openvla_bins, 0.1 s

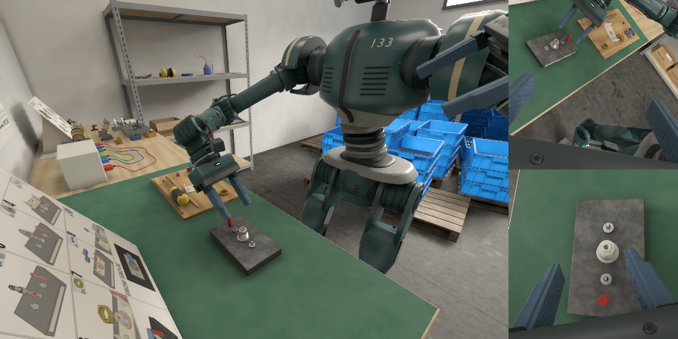R -42 88 534, 52 85 -3, -62 35 -70, 60. L 270 -122 334, -73 36 59, 21 -70 69, 110. Base. Camera 388, -3 -91 -42

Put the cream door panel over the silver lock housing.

122 122 140 131 156 143 138 128 128 128 128 128 128 255 128 128 128
